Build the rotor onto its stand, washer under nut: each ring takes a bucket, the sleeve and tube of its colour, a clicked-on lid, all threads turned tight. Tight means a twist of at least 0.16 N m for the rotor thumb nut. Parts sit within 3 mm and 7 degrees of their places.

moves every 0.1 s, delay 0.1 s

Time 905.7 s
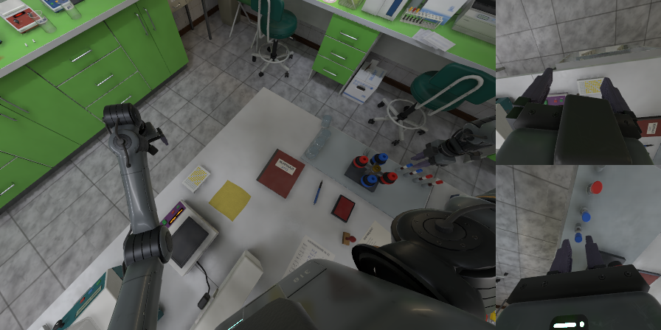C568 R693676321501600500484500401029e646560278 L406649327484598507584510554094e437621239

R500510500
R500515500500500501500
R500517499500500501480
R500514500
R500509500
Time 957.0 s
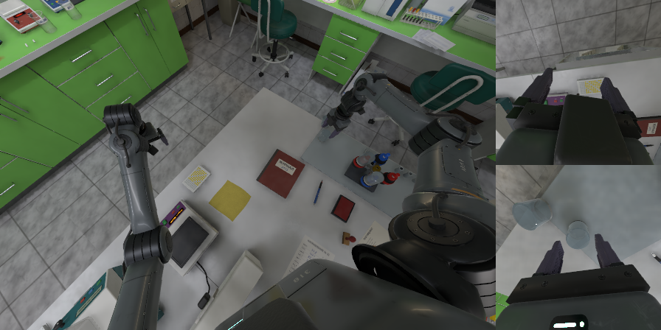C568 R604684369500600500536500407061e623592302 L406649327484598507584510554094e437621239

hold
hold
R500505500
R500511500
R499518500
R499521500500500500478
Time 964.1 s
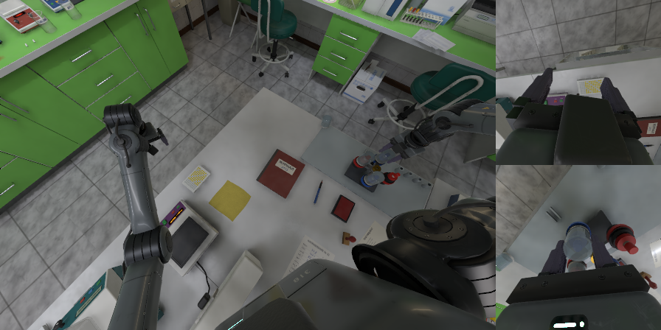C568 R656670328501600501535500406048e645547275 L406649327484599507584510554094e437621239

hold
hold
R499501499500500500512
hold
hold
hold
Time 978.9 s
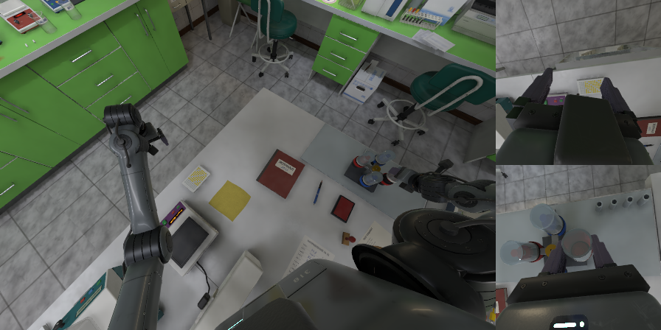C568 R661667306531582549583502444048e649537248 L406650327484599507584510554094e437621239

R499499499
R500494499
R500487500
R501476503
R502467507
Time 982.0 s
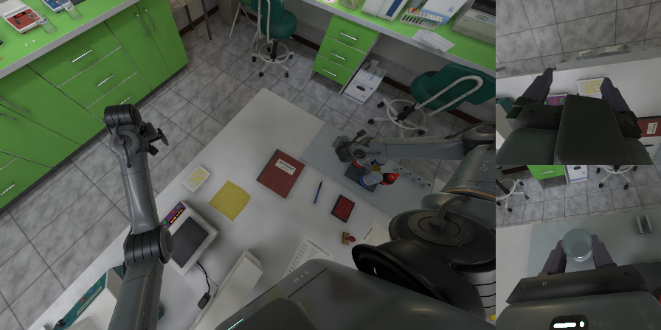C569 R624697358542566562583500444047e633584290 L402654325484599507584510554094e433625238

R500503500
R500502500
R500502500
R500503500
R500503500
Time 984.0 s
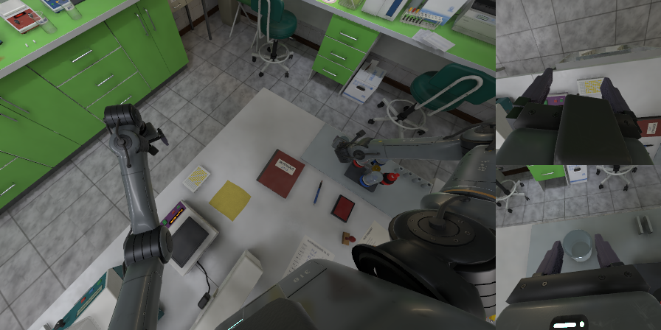C569 R624697358542565563583500444060e633584290 L402654325484598507584510554094e434625238

R501477501499500501500
R501482501493500505500
R500491501486500509500
R499495500480500513500
R499496498476501516500
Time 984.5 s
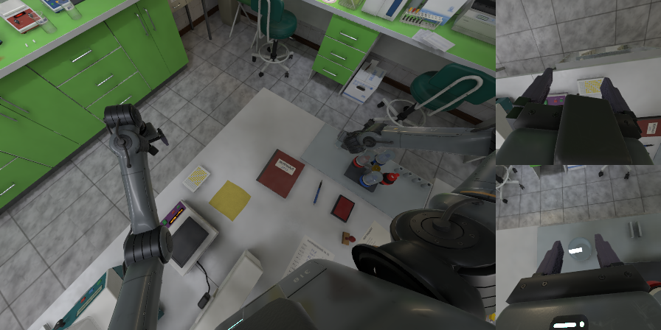C569 R624689359535577553583500445060e637576287 L402654325484599507584510554094e433625238

R500496497473501517500
R499496497473500517500
R497497497477500516500
R497498497481501513500
R498500498486500509500
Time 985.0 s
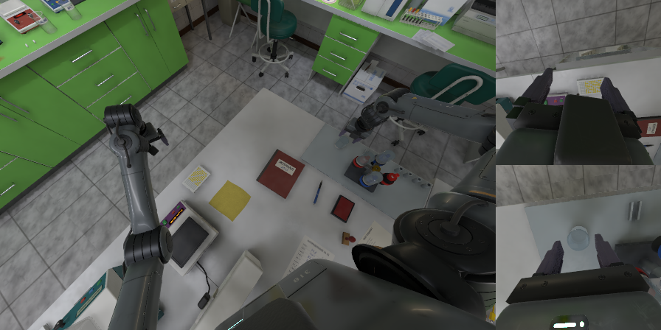C569 R623687357508599512583500444060e635575289 L402654325484598507584510554094e433625237

R499501500491500506500
R500504500495500503500
R500506500
R500505500500500500500
hold
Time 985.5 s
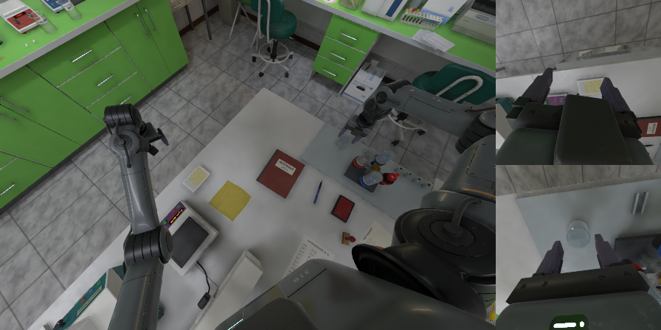C569 R623688357500600500583500444060e631580294 L402654325484598507584510554094e433625237

hold
hold
hold
R500505500
R500512500
R500518499
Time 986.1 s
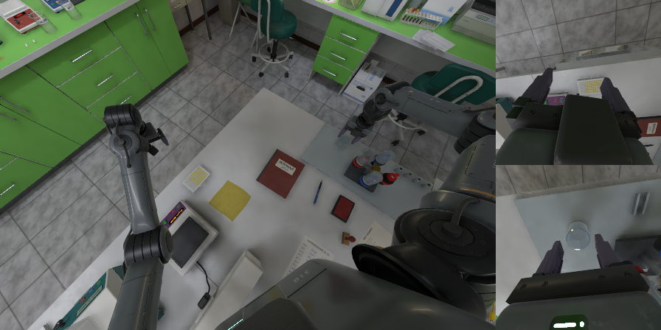C569 R623690357500600500583500444060e630581294 L402654325484599507584510554094e433625238

R500521499500500500478
R500517500
R500511500
hold
hold
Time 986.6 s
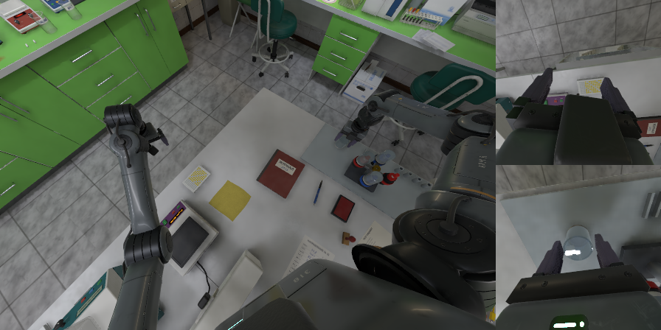C569 R623698357500600500583500444057e628585296 L402654325484598507584510554094e434625238

hold
R500500500
hold
R500499500
R500493500
R500485500
R502472498
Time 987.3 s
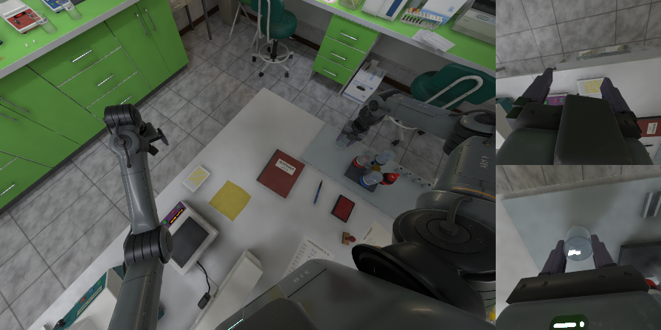C569 R623696357500600500583500444048e628585296 L402654325484598507584510554094e434625238

R504460495
R508453489
R511452483499500501500
R515455476498500502500
R518459470496500503500
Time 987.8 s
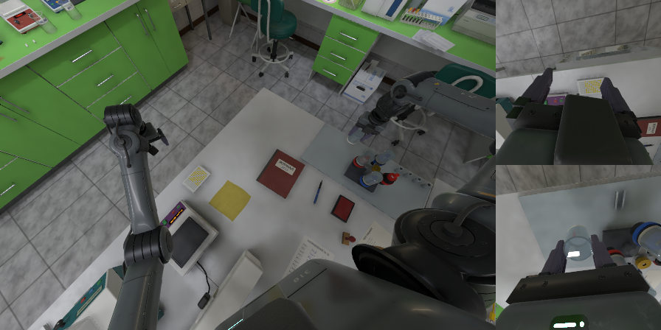C569 R627673351500600500583500444048e637572287 L402654325484599507584510554094e434625237

R520463466495500503500e515477470
R522466464496500503500e514479467
R523468462496500502500e511475467
R523469461496500502500e506468470
R523470462496500503500e501462472
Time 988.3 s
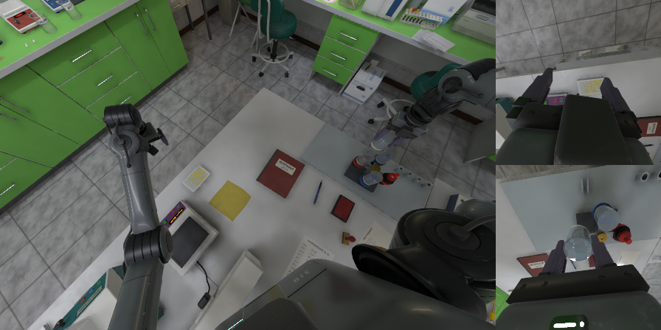C569 R640652329495600493583500444048e645554267 L402654325484599507584510554094e434625238

R524471462496500503500
R525478460496500503500
R525489459495500503500
R522508465496500502500
R517526474
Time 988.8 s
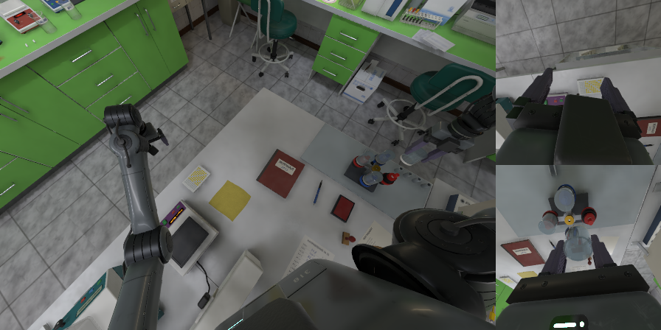C569 R652643310491599486583500444048e645542255 L402654325484599507584510554094e433625238

R511540483
R507545491
R503540497
R501531500e503517508
R500521500
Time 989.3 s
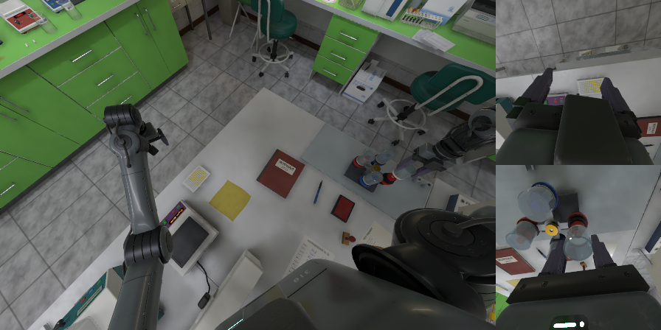C569 R656665303490598485583500444048e646550258 L402654325484599507584510554094e434625238

R500513500
R501506500
hold
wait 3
R500501500
R500503500500500501500
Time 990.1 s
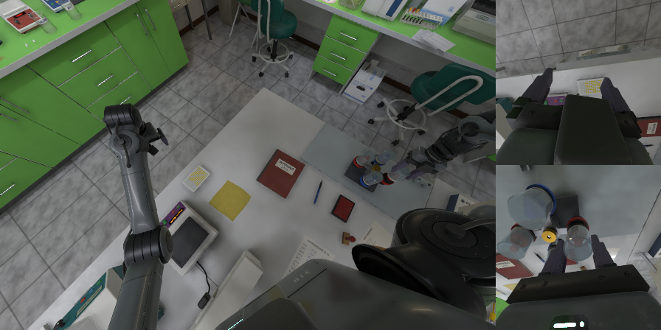C568 R660665305490598485583500444048e650547261 L406650327484598507584510554094e437621239

R500505501
R499505500
R498504498
R498504497501500498500
R499504497504500497500
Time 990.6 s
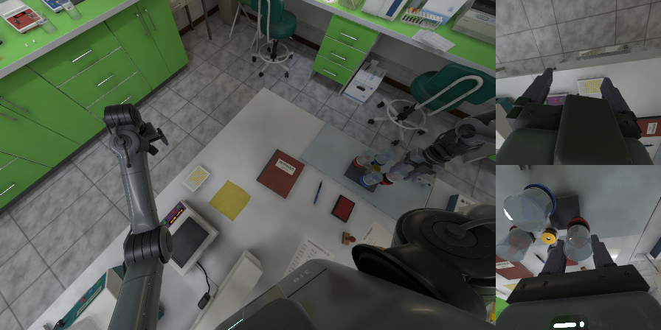C568 R659667305490598485583500444048e650548261 L406650327484599507584510554094e437621239

R500504498507500496500
R500504499509500494500
R500504499509500494500
R500503500506500496500
R500502501503500498500
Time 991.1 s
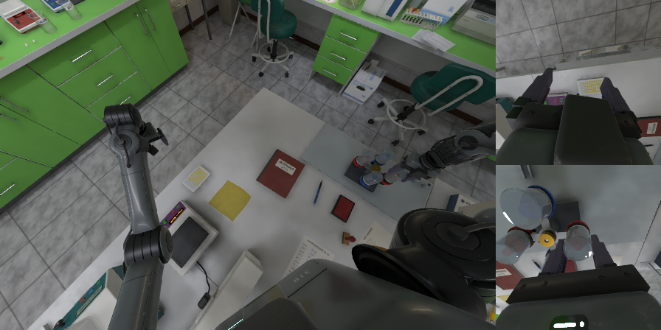C568 R659669304499600497583500444048e651546254 L406650327484599507584510554094e437621239

R500503501
R500503500
R500503500
R500505500
R500506500
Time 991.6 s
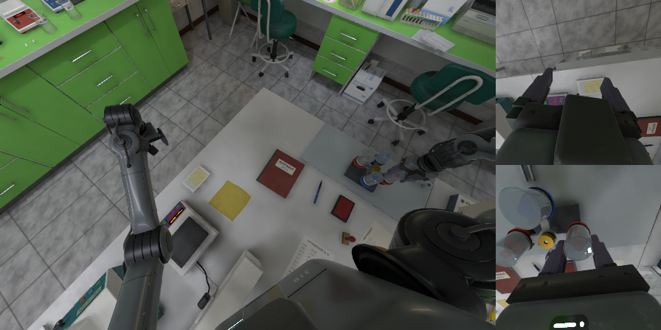C569 R656675302500600500583500444048e648550251 L402654325484599507584510554094e433625238

R499507500
R499508500
R499509500
R499510500500500499500
R498501500500500500500
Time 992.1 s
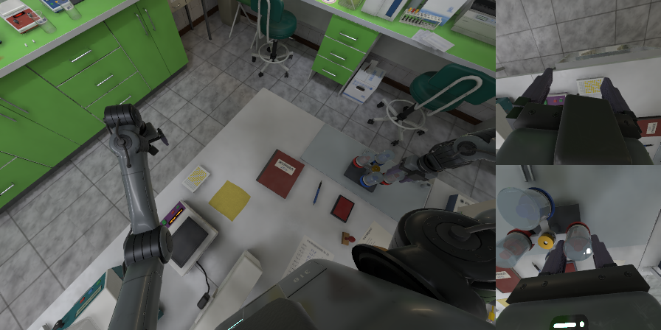C569 R656675302499600500583501444048e647550252 L403654325484599507584510554094e433625237

R498500500
hold
R499501500500500500500
hold
hold
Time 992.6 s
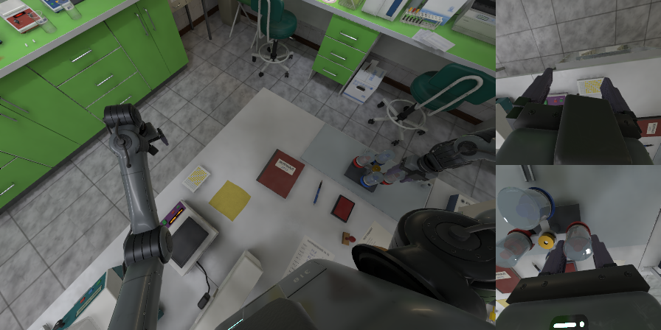C568 R659671304500600500583500444048e651545253 L406650327484599507584510554094e437621239

R500501500500500500512
R500500500
hold
hold
hold
R500499500
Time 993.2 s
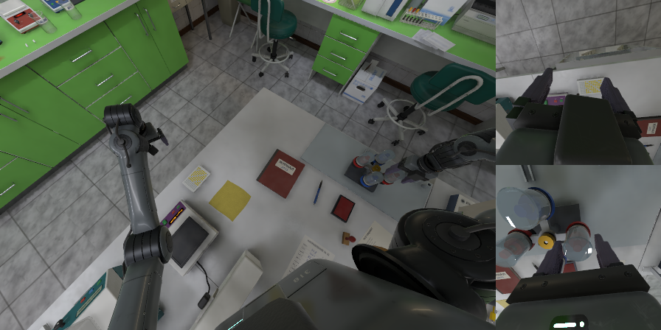C568 R659671304500600501583500444060e651545253 L406650327484599507584510554094e437621239

R500494500
R500487500500500500511
R500476500
R500466500
R500460500499500500500
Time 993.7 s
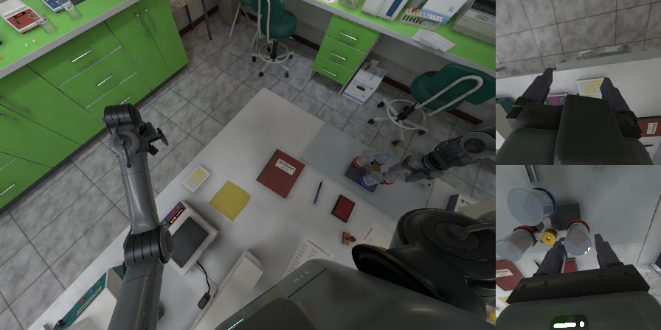C568 R659665304500600501583500444063e651542251 L406650327484598507584510554094e437621239

R500460500e495483484
R500465500
R500473500
R500482500
R499489500
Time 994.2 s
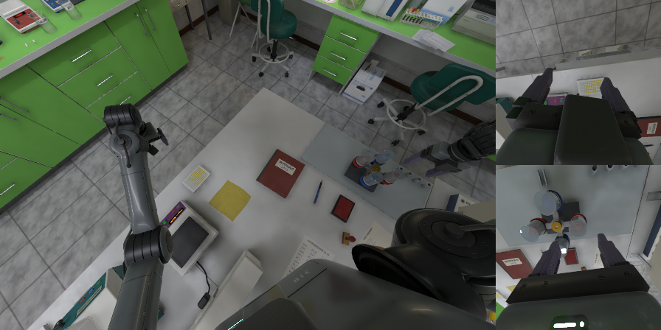C568 R659645304500600500583500444071e648533243 L406650327484599507584510554094e437621239

hold
hold
hold
R501500500
hold
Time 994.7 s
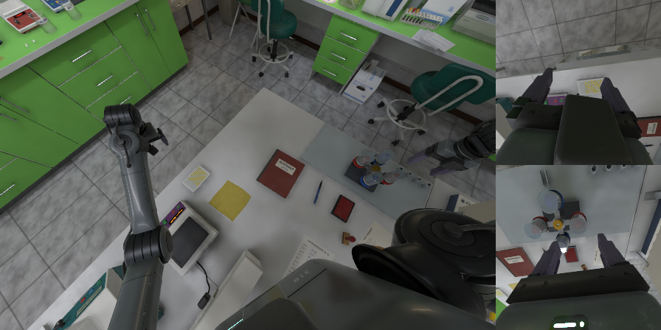C568 R659642304500600500583500444071e647532242 L406650327484598507584510554094e437621239

R500500500
hold
hold
hold
hold
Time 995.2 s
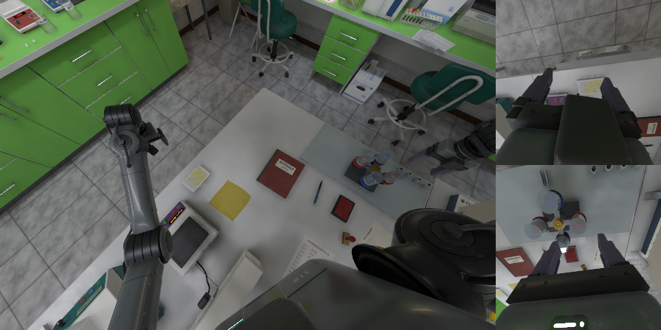C568 R659642304500600500583500444071e647532242 L406650327484598507584510554094e437621239

done
